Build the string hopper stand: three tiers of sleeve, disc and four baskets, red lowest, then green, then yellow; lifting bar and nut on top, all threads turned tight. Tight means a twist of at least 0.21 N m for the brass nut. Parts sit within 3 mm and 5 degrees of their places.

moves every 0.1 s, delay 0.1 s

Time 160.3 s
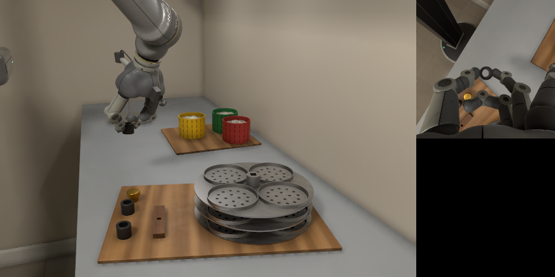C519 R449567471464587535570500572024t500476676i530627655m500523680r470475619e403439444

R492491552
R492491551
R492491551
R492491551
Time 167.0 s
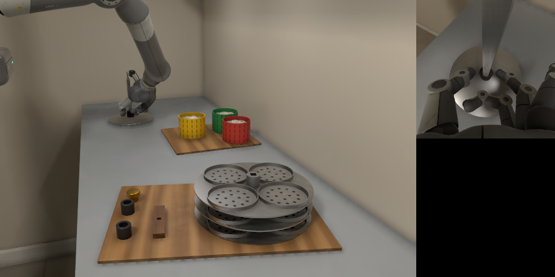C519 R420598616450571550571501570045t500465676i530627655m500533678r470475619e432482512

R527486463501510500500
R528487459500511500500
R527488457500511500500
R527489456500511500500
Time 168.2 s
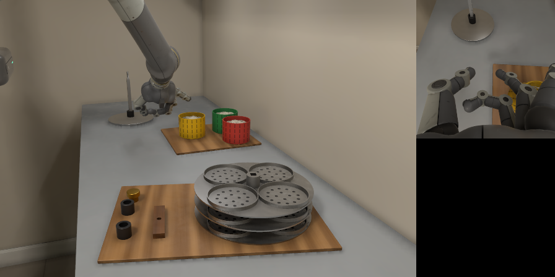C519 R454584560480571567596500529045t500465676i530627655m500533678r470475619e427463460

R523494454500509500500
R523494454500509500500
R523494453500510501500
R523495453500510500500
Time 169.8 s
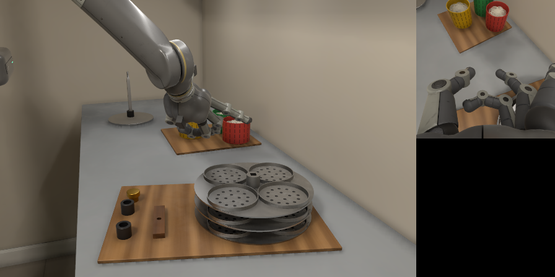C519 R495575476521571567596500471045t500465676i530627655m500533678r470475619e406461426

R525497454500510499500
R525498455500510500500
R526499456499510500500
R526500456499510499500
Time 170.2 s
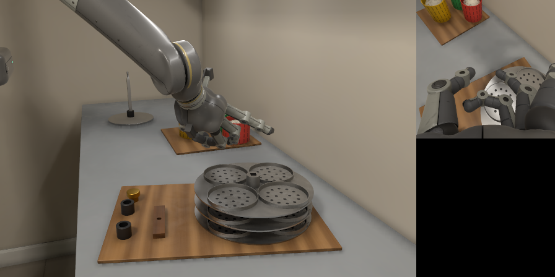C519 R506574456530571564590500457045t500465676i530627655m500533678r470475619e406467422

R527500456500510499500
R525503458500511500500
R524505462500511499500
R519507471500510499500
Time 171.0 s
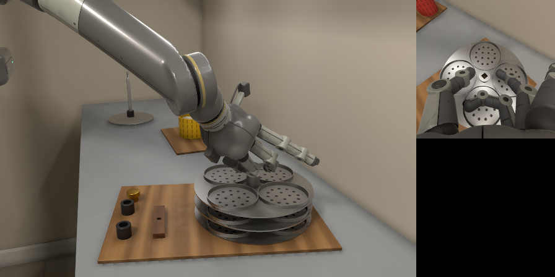C519 R524577426546570554576500435045t500465676i530627655m500533678r470475619e411482421

hold
hold
R500508501500501501500
R500517501
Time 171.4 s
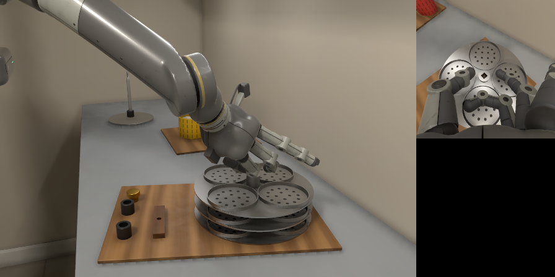C519 R524577426546570554576500435045t500465676i530627655m500533678r470475619e410482421

R500519501
R500515500
R499508500
hold
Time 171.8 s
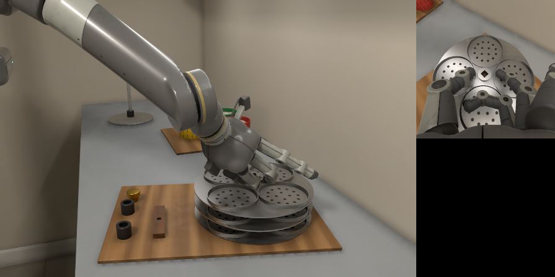C519 R524584427546571554576500435045t500465676i530627655m500533678r470475619e412487422

hold
Rt500510500m500490500
Rm500484496
Rm500484495
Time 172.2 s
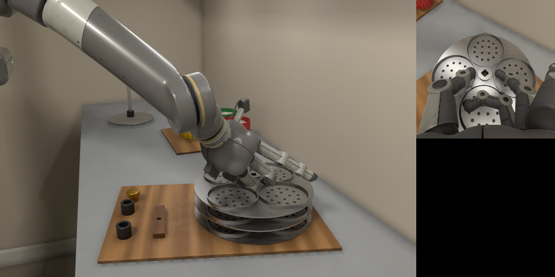C519 R524585427546571554576500434037t500469676i530627655m500528678r470475619e412488422

R500500500m500484495
Rt500506499m500484494
Rt500509498m500484494
Rt500512497
Rt500515496
Rt500517495
Rt500518494
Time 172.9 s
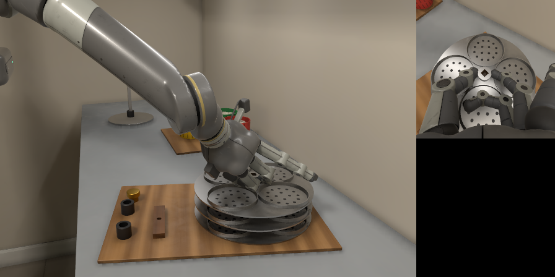C519 R524585427546571554576500435024t500473677i530627655m500521676r470475619e412488422

hold
hold
R500493499
R500487500
R499482502499499500500
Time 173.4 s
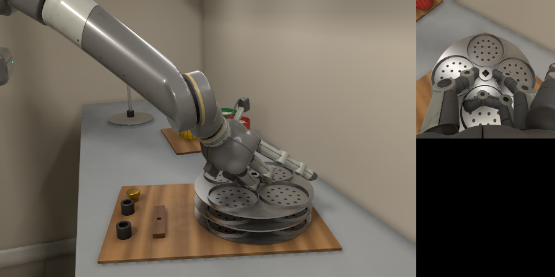C519 R524584427546571553576500434024t500476676i530627655m500523677r470475619e411487421

R496481506499498500500
R489484519500495500500
R483486531500491500500
R478488541500488500500
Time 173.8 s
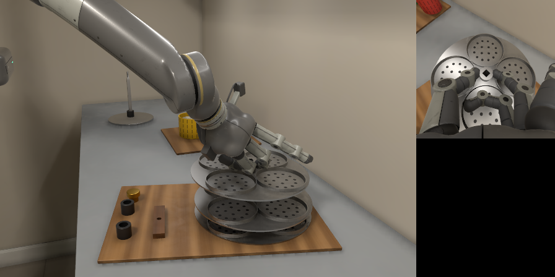C519 R520577432543571555579500439024t500477676i530627655m500524677r470475619e410479422

R476488545501487500500e493479501
R475489546501486500500e494481502
R475489546500486500500e497482505
R475489547500486500500e499482508
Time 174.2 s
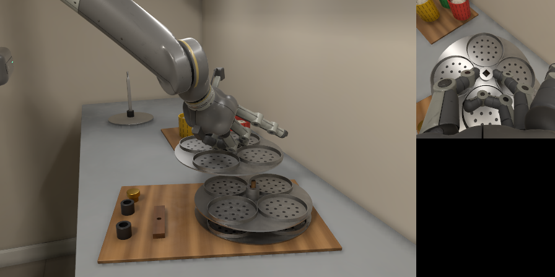C519 R510572452532571563589499455024t500477676i530627655m500524677r470475619e407469423

R476489547501486501500e500484509
R475489546501486501500
R475489546500486500500
R475489547500486500500
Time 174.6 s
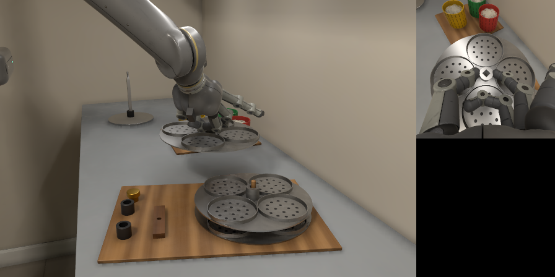C519 R499568473518571568597499475024t500477676i530627655m500524677r470475619e406461426

R475489548501486501500
R476489546501486501500
R476489546500486500500
R475489547500486500500
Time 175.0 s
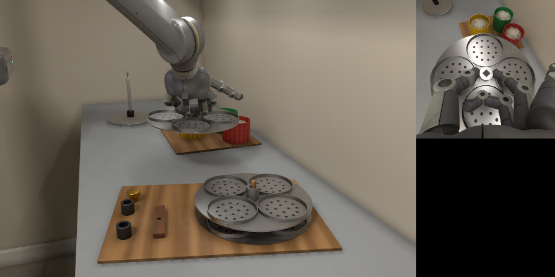C519 R488564494504571570600499496024t500477676i530627655m500524677r470475619e408455432

R475488547500486501500
R475489546500486501500
R476489546500486500500
R475488546501486500500
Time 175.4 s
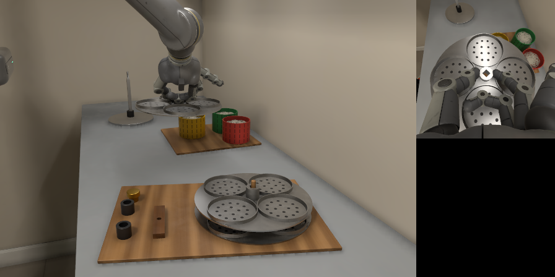C519 R477559515488571569599500517024t500477676i530627655m500524677r470475619e410450441

R475488546501486500500
R476489546500486500500
R475489547500486501500e509498523
R474489547500486501500
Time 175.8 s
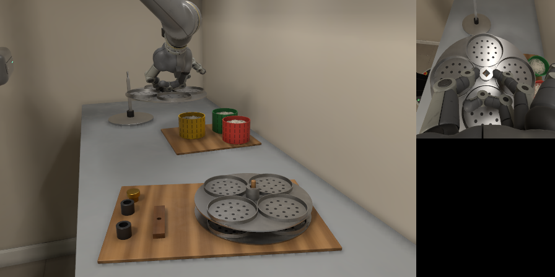C519 R466555536474571565593499538024t500477676i530627655m500524677r470475619e414447451

R475489547500486500500
R476489546500486500500
R475489547501486500500
R475489547501486500500
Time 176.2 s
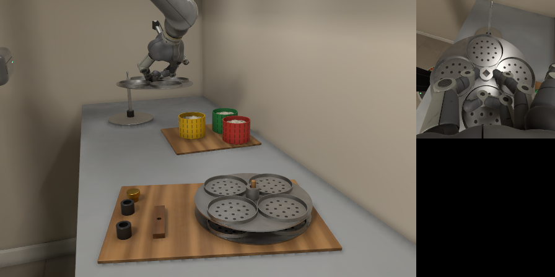C519 R454550557460571558582500557024t500477676i530627655m500524677r470475619e418446463

R475489547500487500500
R475490547500487500500
R474491548501486500500
R474492547501486500500
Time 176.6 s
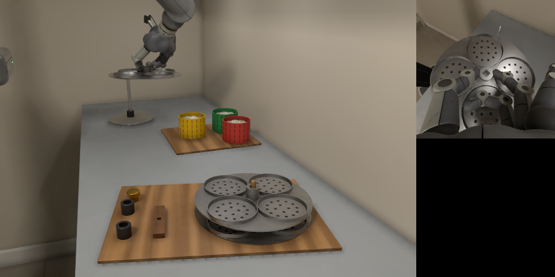C519 R443546578449571548568500573024t500477676i530627655m500524677r470475619e422447478

R474492547500487500500
R474494547500487500500
R475495547500487500500e504517543
R476498546501488500500
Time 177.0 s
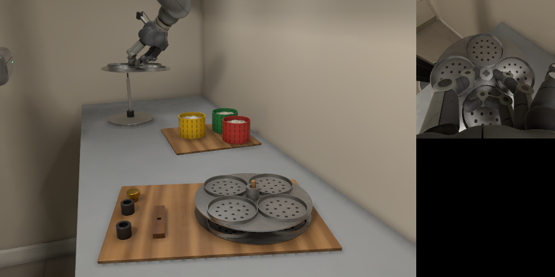C519 R431544599439571536551500586024t500477676i530627655m500524677r470475619e424452496

R477501543501490499500
R482503533500493499500
R488503522500495500500
R496501509
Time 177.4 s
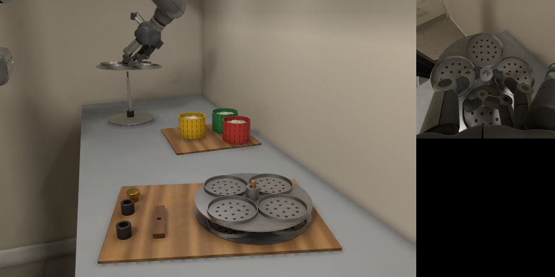C519 R422545616435571527538500592024t500477676i530627655m500524677r470475619e424459514

hold
R500498499
hold
hold
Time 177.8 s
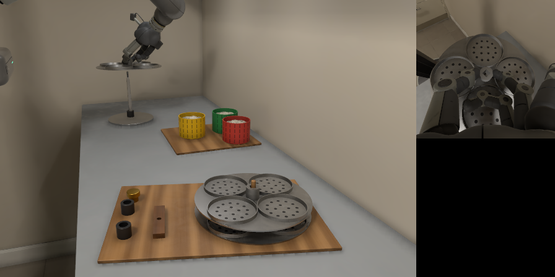C519 R421545617435571526537500593024t500477676i530627655m500524677r470475619e424461517

hold
hold
hold
R497501499501502500500
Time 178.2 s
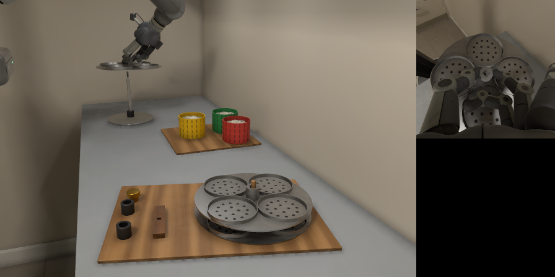C519 R421545617435571527537500593024t500477676i530627655m500524677r470475619e424461517

R495503499502504499500
R495506499503504498500
R495508499502503499500
R497511499
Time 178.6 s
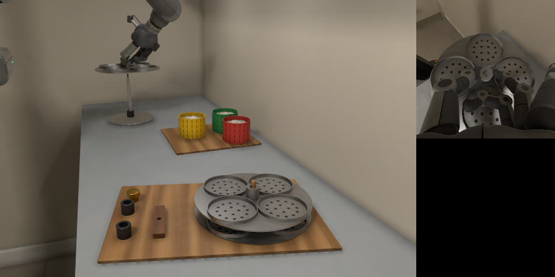C519 R419548617438571532542496591024t500477676i530627655m500524677r470475619e424459514

R500513500
R500514500
R500514499
R500513499
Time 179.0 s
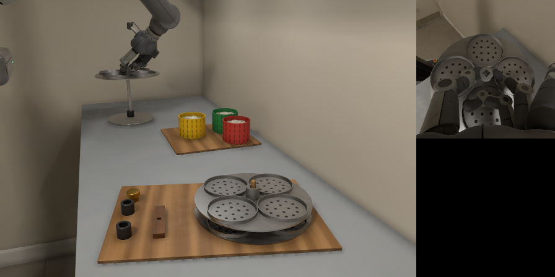C519 R419554618437571532542496590024t500477676i530627655m500524677r470475619e426462514

R500514499
R501516500
R501520500
R500524499
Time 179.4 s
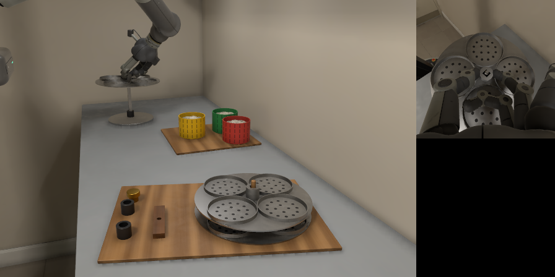C519 R419561618438571532542496590024t500477676i530627655m500524677r470475619e427466515

R500527499
R500529499
R500529499
R500528499
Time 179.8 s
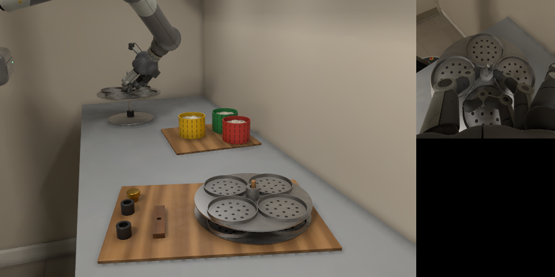C519 R419574618437571532542497591024t500477676i530627655m500524677r470475619e429473517

R500528499
R500526499
R500523499e503518502
R500517499
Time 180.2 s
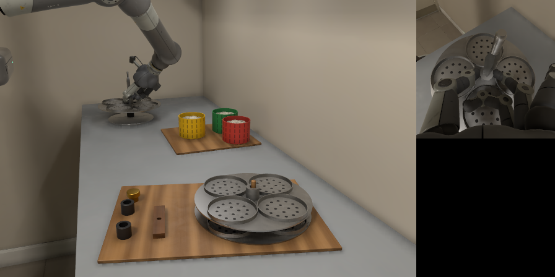C519 R419587618437571532542496591024t500477676i530627655m500525677r470475619e430482519

R501511499
R500505499
R500501499
hold
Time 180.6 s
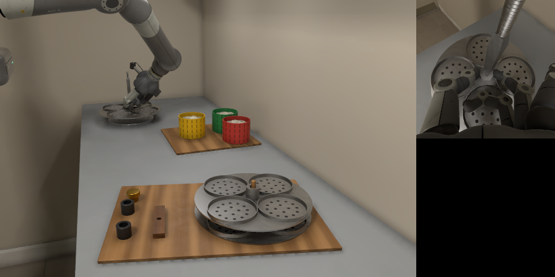C519 R419591618437571532542496590024t500477676i530627655m500525677r470475619e431486520

hold
Rt500483500m500510500
Rt500485499m500509499
Rt500486498m500509499
R500501500t500491499m500507500
Rt500498500m500502501
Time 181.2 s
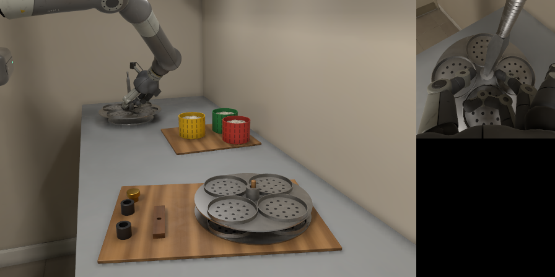C519 R419591617438571532542496590044t500465675i530627655m500532676r470475619e431486520

Rt500501501m500499501
Rt500503501m500498501
Rm500498501
hold
hold
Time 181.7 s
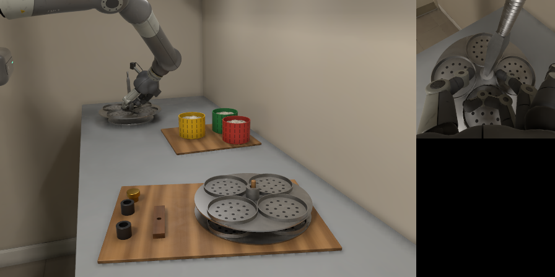C519 R419591617438571532542496590045t500465675i530627655m500533678r470475619e431486520

hold
R505494498
R510489495
R515485493
R516484492
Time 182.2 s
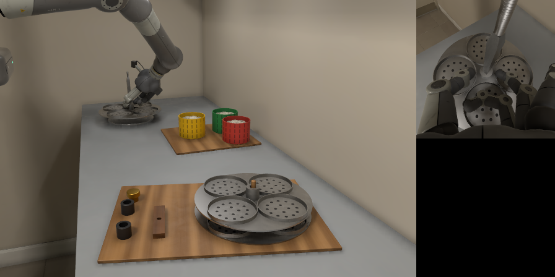C519 R421589616438571532543496590045t500465675i530627655m500533678r470475619e431485519

R514486494
R510491496500500500500
R505495498
hold
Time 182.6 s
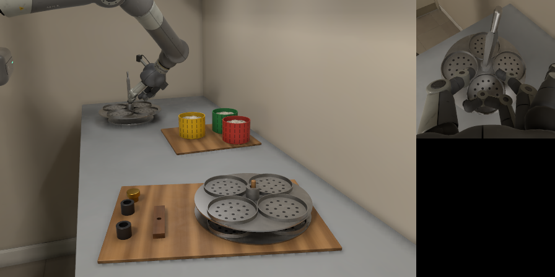C519 R427583614438571533543496590045t500465675i530627655m500533678r470475619e431482517

hold
hold
Rt500497502m500503501r500502508
Rt500484505i500499501m500516504r500521539
Rt500463505i500498501m500536504r500579562
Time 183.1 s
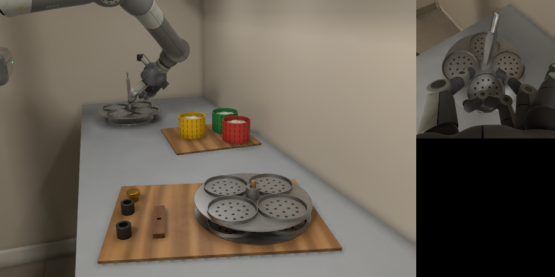C519 R427583614438571532543496590046t500464676i530627655m500533678r470475620e431482517

Rt500449500i500498502m500544501r500629539
Rt500455495m500542496r500627500
Rt500473494r500582475
Rt500488496
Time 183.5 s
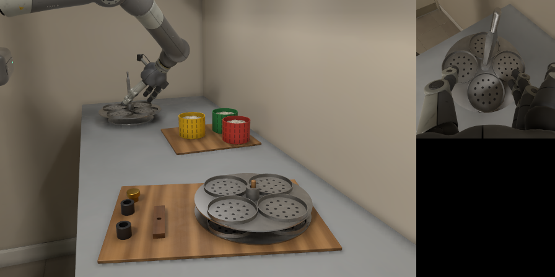C519 R427583614438571532543496590135t500419680i530626656m500578682r470590678e431482517

Rr500512491
hold
R504498497500502500500t500507500m500492500
R510495492500506499500t500511500m500488500
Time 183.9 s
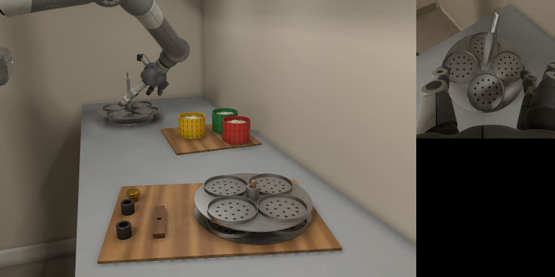C519 R427583614438571532543496590152t500408676i530625657m500590678r470624657e431482517

R518493486499510498500t500511499m500489499
R525494481498514498500t500509499m500490499
R529497479498517498500t500507499m500489499
R530498477498518498500t500507500m500488500
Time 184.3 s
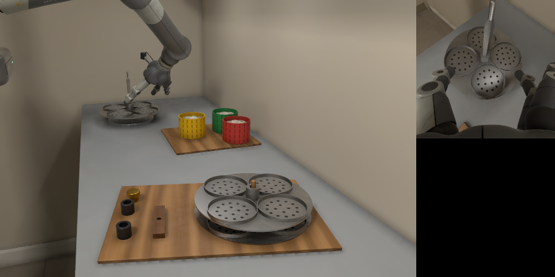C519 R435581608445573540555496583133t500420676i530625657m500576678r470625657e432476509

R531498477498518498500t500507500m500495500
R531499477498518498500t500507500m500494500
R530500478497518498500t500508500
R530499478497517498500t500499500m500494500
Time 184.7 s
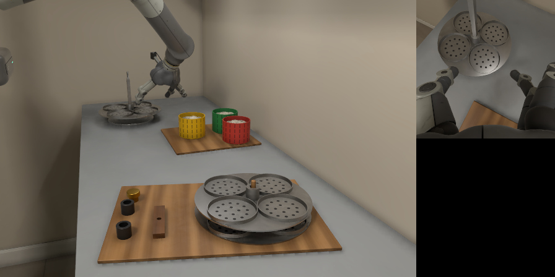C519 R449580598460576551576497565115t500428676i530625657m500566678r470625657e432470497

R530498478497517498500t500509501i500497502m500479500r500496504
R531498477497518499500t500502499i500499500m500500501r500500499
R531498478497518499500t500504499i500501499m500505500r500501499
R531499478497518499500t500501499
